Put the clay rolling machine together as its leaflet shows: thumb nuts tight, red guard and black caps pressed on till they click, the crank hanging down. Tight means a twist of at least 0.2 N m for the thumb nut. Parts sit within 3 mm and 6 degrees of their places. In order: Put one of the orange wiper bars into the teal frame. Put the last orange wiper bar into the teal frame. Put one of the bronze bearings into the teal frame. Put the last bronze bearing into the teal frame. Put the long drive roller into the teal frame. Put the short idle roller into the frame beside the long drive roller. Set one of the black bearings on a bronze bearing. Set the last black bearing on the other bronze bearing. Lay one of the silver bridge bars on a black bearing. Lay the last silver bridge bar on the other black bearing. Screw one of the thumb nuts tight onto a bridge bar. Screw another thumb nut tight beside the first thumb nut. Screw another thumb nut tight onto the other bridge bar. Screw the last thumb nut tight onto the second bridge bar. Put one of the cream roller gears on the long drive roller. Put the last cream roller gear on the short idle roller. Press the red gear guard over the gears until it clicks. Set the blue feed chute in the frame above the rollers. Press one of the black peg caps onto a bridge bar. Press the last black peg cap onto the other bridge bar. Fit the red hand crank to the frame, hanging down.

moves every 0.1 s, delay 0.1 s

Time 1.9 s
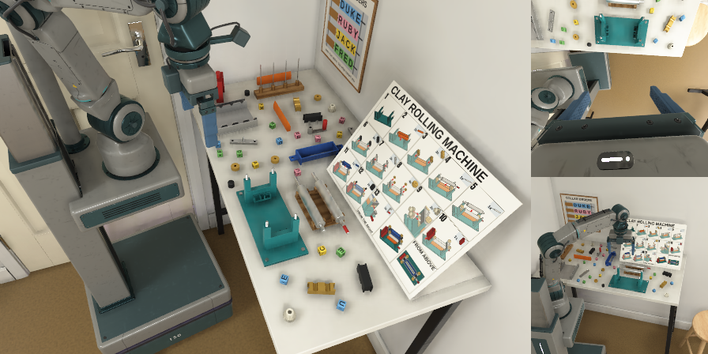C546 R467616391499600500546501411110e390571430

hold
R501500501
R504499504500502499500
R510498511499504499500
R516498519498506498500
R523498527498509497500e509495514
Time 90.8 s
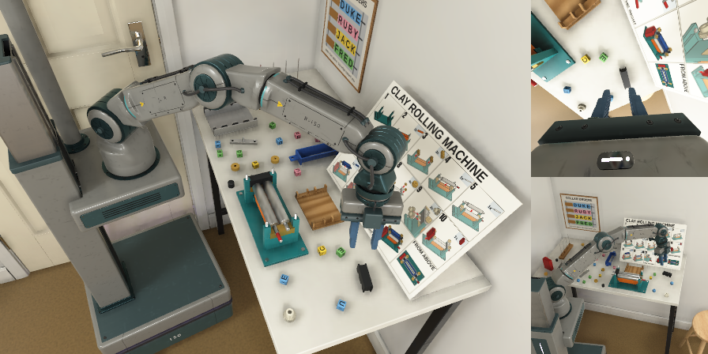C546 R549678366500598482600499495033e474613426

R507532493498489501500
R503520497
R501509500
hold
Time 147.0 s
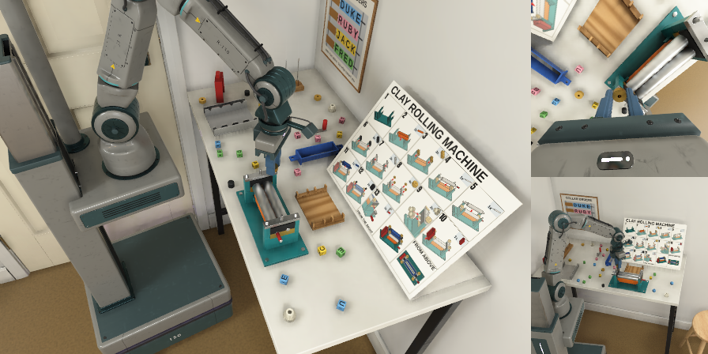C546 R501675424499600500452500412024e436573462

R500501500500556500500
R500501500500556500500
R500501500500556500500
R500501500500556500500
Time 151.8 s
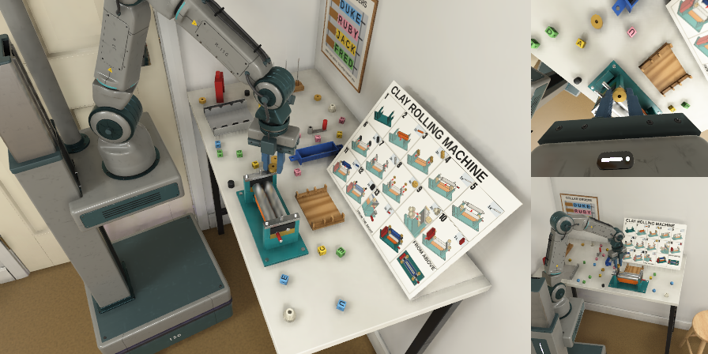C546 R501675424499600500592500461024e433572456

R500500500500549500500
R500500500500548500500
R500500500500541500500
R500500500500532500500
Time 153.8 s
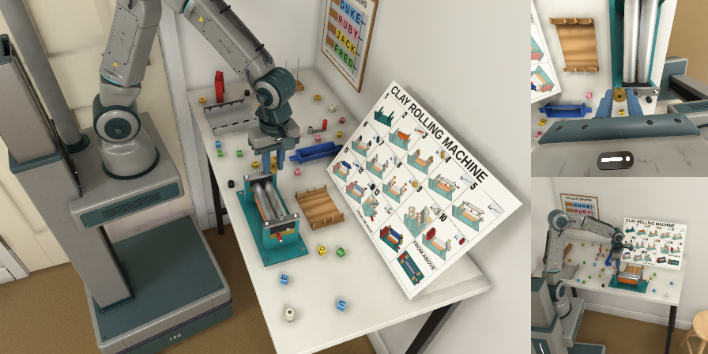C546 R501675424499600500406499467024e438574467

R500500500500541500500
R500500500500540500500e506505513
R500500500500488500500
hold
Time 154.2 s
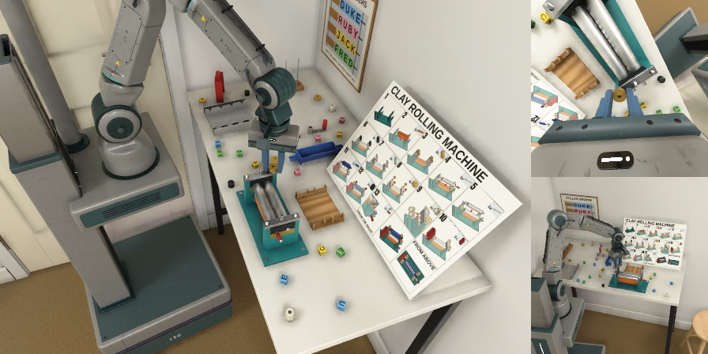C546 R501675424499600500404499527024e440576471

hold
hold
hold
R500500500500509500500
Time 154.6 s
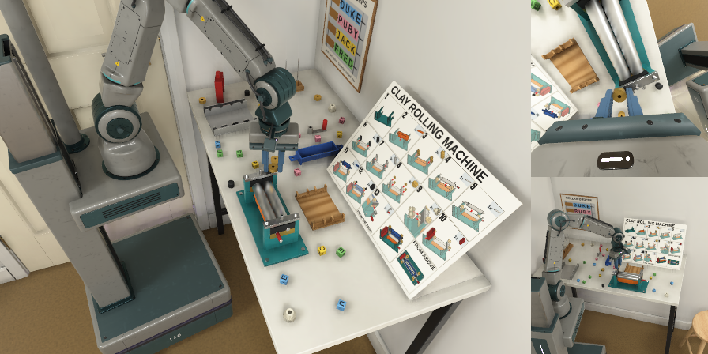C546 R501675424499600500400499502023e439575469

R500500500500520500500
R500500500500529500500
R500500500500533500500
R500500500500535500500
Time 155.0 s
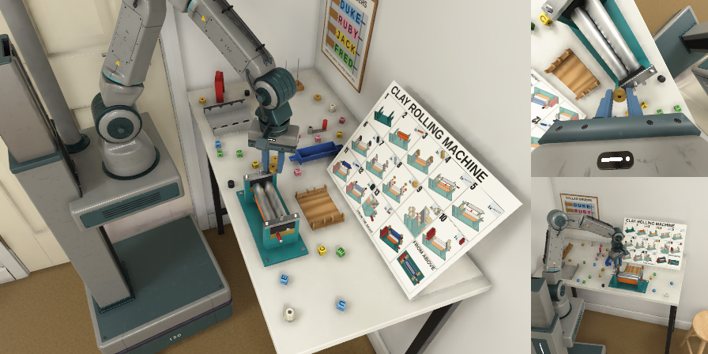C546 R501675424499600500404499527023e440576471

R500500500500535500500
R500500499500527500500
R500500500500517500500
R500500500500512500500
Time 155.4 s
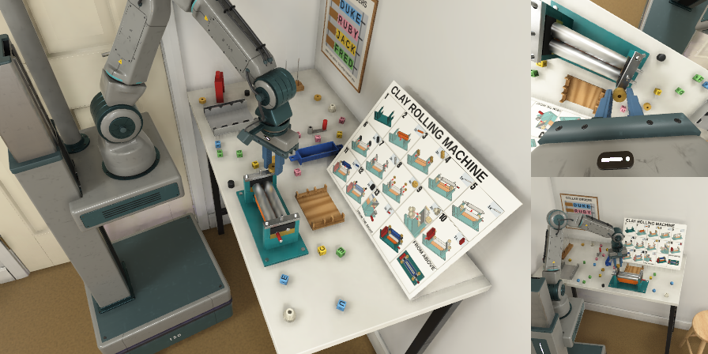C546 R501675424499600501426499568024e442577475

R500500500500512500500
R500500500500512500500
R500500500500513500500
R500500500500522500500
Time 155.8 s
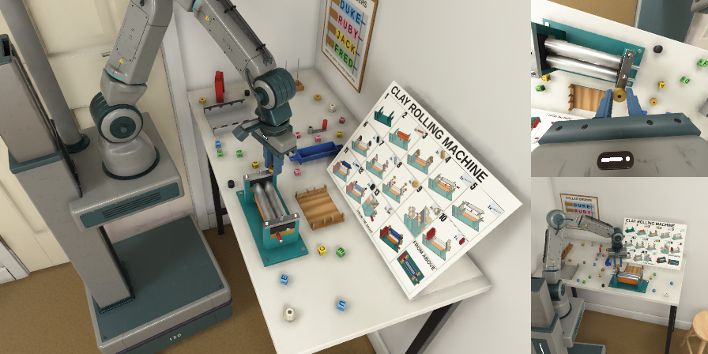C546 R501675424499600501440499580024e443578477

R500500500500529500500
R500500500500524501500
R500500500500514500500
R500500500500508500500
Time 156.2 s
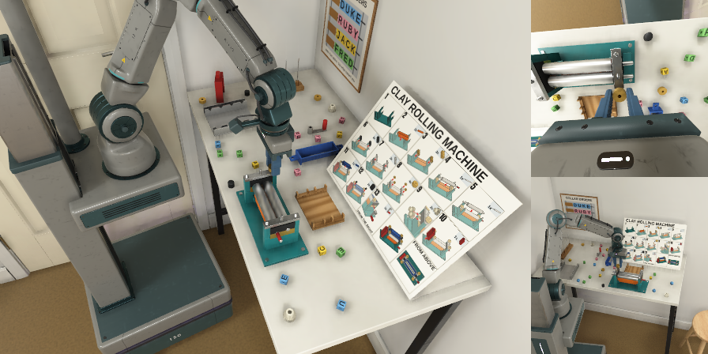C546 R501675424499600501469499595024e445580480

R500501500500507500500
R500501500500507500500
R500501500500507500500
hold
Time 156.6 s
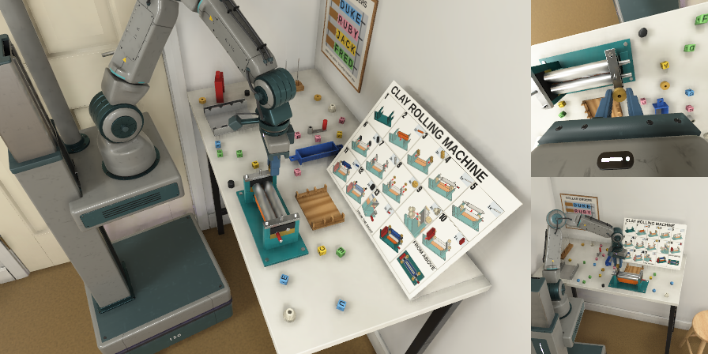C546 R501675424499600501480499598024e446581481

hold
R500500500500500500514
R500500500500500500509
hold
hold
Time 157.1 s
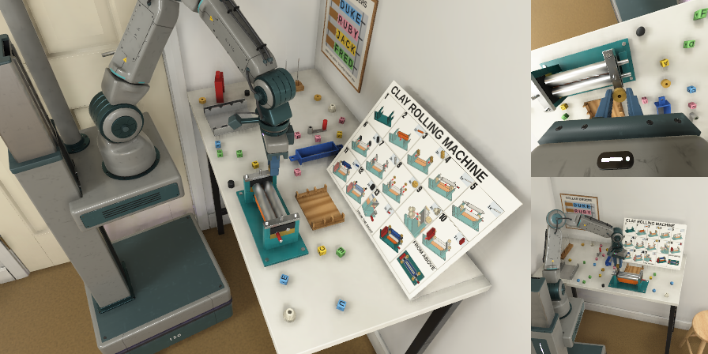C546 R501675424499600501484499599024e446581482

hold
hold
R500499500
R500493500
R500487500500499500500
